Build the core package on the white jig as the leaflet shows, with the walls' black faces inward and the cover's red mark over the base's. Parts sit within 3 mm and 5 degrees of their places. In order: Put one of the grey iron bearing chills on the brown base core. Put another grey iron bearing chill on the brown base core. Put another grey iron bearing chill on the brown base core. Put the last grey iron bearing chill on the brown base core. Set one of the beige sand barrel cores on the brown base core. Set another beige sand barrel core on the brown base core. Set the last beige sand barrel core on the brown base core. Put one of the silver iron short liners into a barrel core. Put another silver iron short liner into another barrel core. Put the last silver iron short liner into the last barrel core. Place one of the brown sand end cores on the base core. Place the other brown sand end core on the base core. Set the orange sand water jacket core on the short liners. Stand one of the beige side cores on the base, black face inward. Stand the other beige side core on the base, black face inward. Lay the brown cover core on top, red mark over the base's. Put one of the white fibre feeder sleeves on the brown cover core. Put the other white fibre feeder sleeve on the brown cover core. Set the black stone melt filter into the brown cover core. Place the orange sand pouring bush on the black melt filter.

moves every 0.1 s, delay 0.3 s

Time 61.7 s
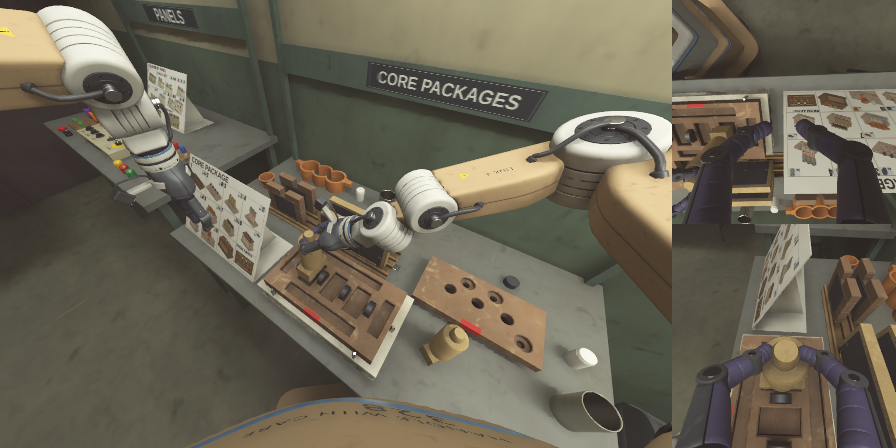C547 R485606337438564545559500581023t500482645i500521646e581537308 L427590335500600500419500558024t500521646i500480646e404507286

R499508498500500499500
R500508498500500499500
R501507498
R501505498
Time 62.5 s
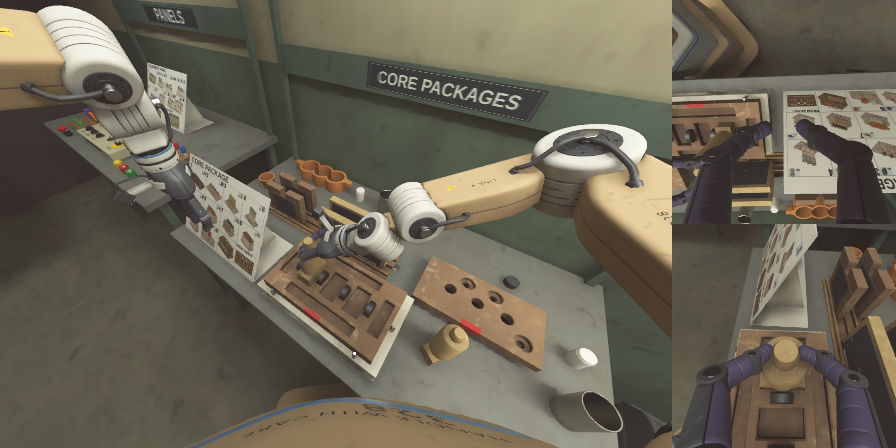C547 R485612337440566545559499580023t500482645i500521646e578541309 L427590335500600500419500558024t500521646i500480646e404507286

R501500499t500521491i500467485 L508506489497511503500t500506500i500494500
Rt500507497i500488496 L516515480494523505500t500511500i500489500
Rt500499500i500501500 L522520475493530507500
Rt500497500i500503500 L524522473494532508500
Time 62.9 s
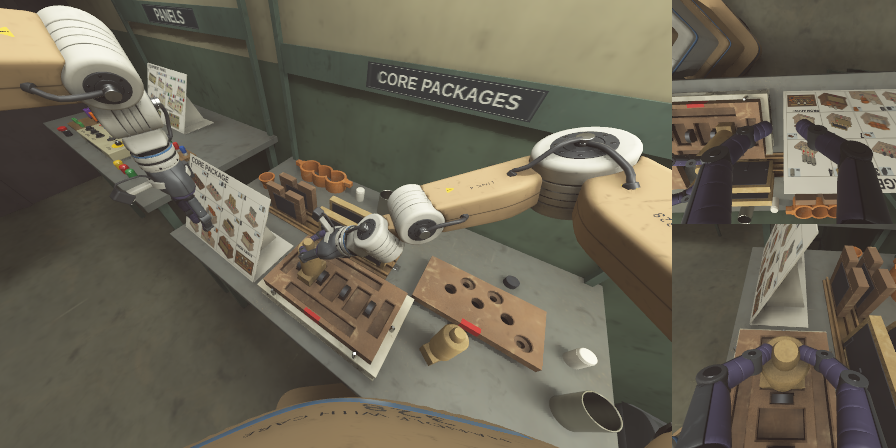C547 R484613337439566545559499580023t500482645i500521646e578542309 L427590335500600500419500558024t500521646i500480646e404507286

Rt500496500i500505500 L524523471495533510500
Rt500492500i500506500 L524524470495534511500e534503510
Rt500491501 L524523471496534511500e537504509
R501497498i500505501 L524523470498534511500e539507508
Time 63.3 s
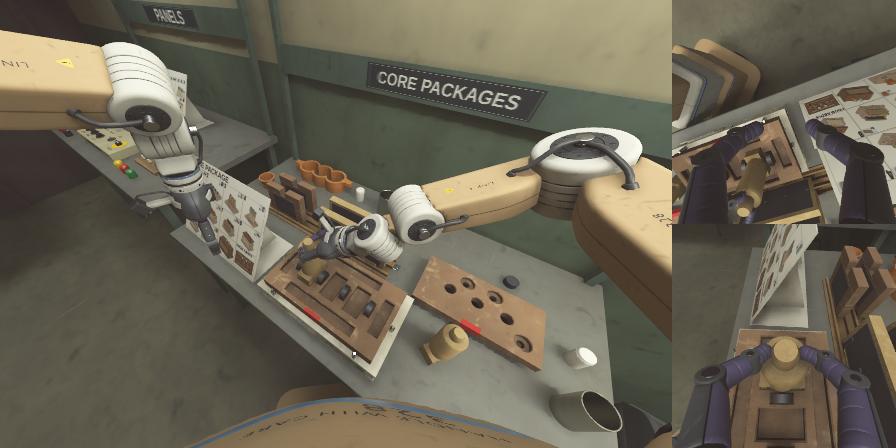C547 R484613337439565545559499580027t500479645i500523646e578542309 L434598326489599494447500585045t500531646i500470646e412508289

R501486499t500498501 L524524469500534511500e542511507
R500472500 L524524469501533510500e546511504
R499461499t500501500i500499500 L522521472501527508500e543513502
R499456498 L518518475501520506500
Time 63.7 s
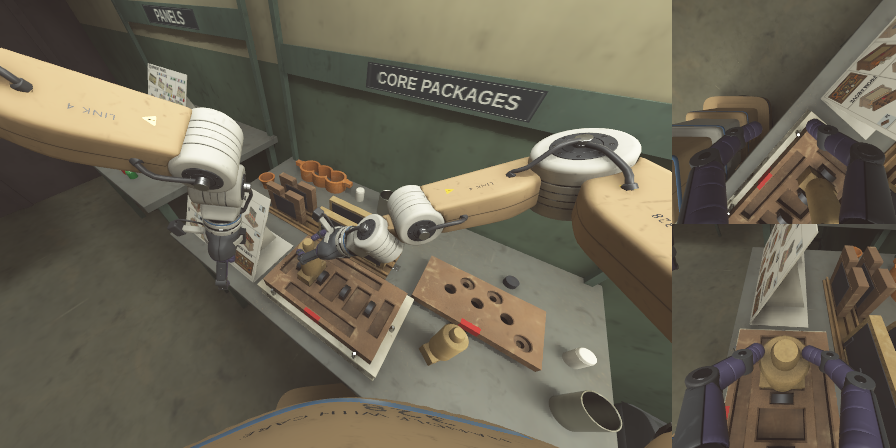C547 R484613337439565545559499580038t500472646i500527646e578542309 L443607315473596497488500599046t500532646i500469646e426510293

R499459499 L511510485501511503500
R499467499 L503503494
R499480499
L499499499
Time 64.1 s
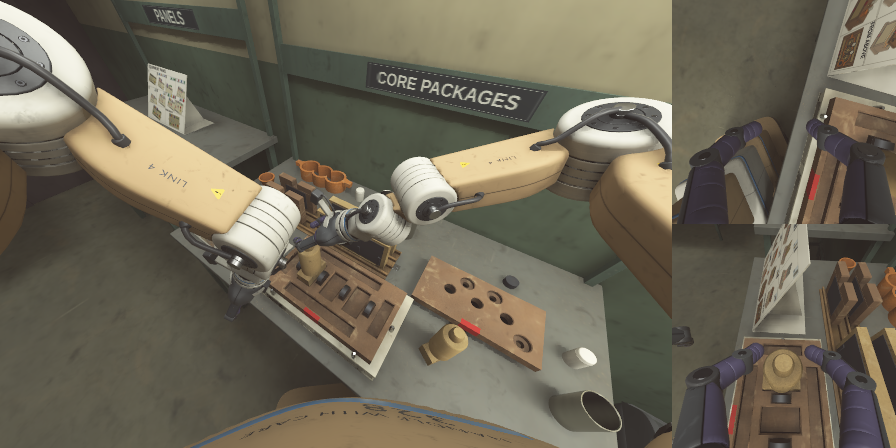C547 R484599337439565545559499580042t500471646i500529647e579532309 L452618303461591514534500594046t500532646i500469646e444515294

R499498499
hold
hold
hold
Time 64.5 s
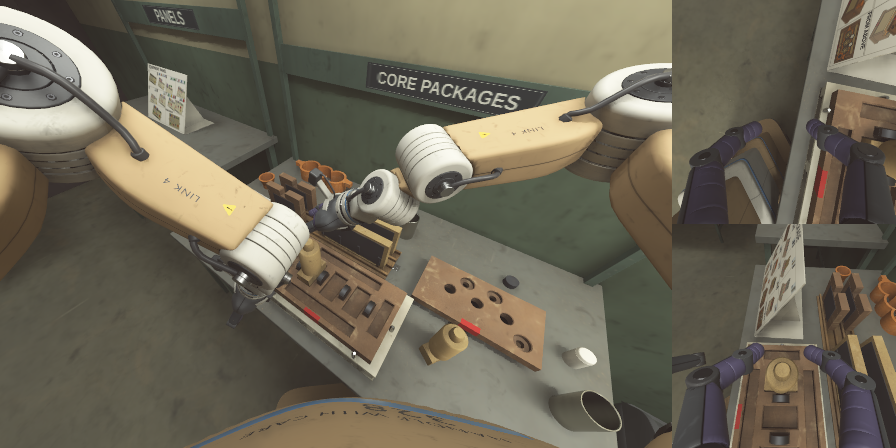C547 R485591337439565545559499580041t500471646i500529647e579526308 L453619302461591515537500593046t500532646i500469646e446516294

hold
R498499498 L500498500
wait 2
R500498499
hold
B500500498
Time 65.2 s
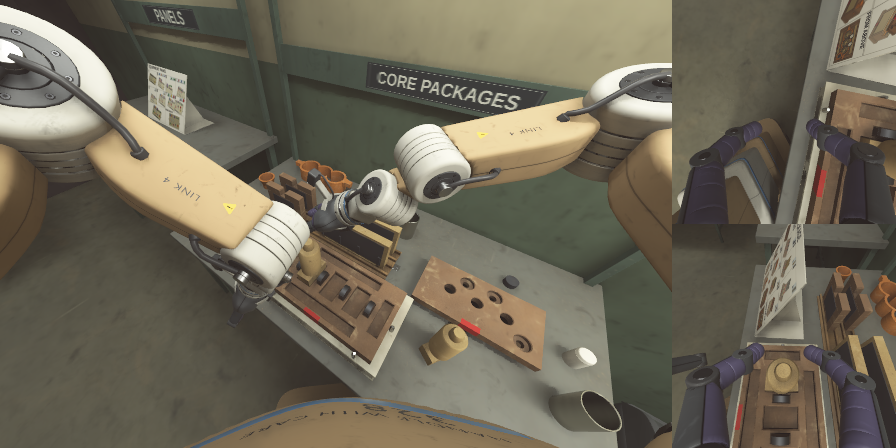C547 R484591337439565545559499580041t500471646i500529647e579526308 L453619302461591515537500593046t500532646i500469646e446516294

B500500493
B500500486
B500500478
B500500470
B500500462
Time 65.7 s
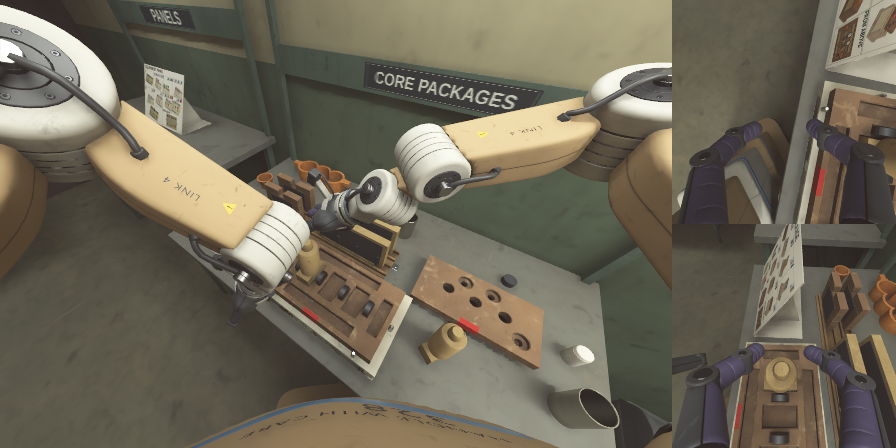C547 R484591337439565545559499580041t500471646i500529647e578525308 L454619302461591515537500593046t500532646i500469646e446516293

B500500455
B500500448
B500500443
B500500437
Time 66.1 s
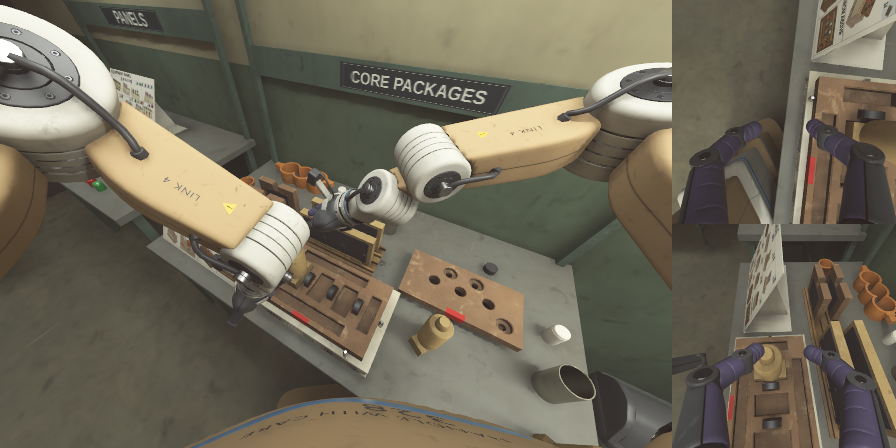C547 R484591337439565545559499580041t500471646i500529647e577525309 L454619302461591515537500593046t500532646i500469646e445516293

B500500431
B500499427
B500499421
B500500418
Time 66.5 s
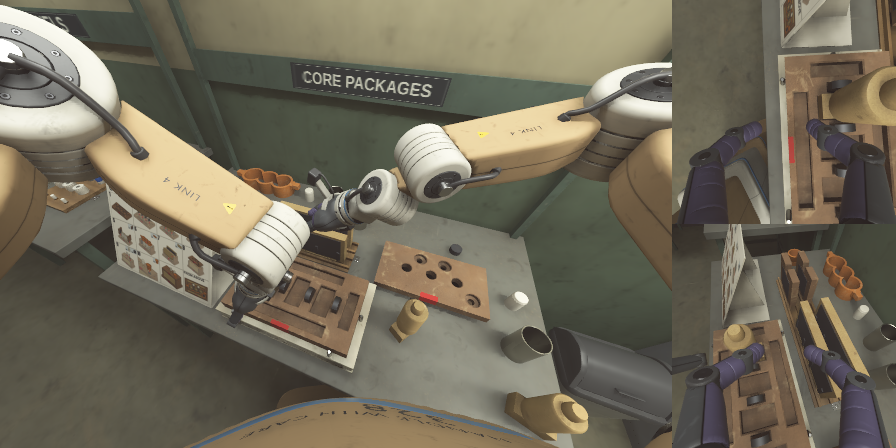C547 R484591337439565545559499580041t500471646i500529647e577525309 L453619302461591515537500593046t500532646i500469646e444516292

B500500417
B500500414
B500500413
B500500412
